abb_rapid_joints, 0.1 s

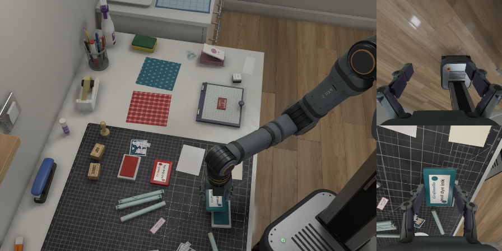R joints 11 14 95 15 -107 -53, 465 -287 60, -4 1 -100, -81 59 4, 61. L joints 21 0 78 0 -99 0, 532 216 38, 0 0 -100, 0 -100 0, 106. Torso joints 749. Camera 871 55 1192, -36 -44 -82, -81 59 4
T_ROB_R: MoveAbsJ [10.5,14.0,94.9,14.9,-107.2,-52.8], vmax, fine, tool0;
T_ROB_R: g_MoveTo 61.1;
T_ROB_L: MoveAbsJ [21.5,-0.1,77.8,-0.2,-99.2,0.0], vmax, fine, tool0;
T_ROB_L: g_MoveTo 106.0;
Set_torso [749.2];

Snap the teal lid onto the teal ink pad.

T_ROB_R: MoveAbsJ [12.8,3.3,93.7,3.6,-107.2,-52.9], vmax, fine, tool0;
T_ROB_R: g_MoveTo 51.4;
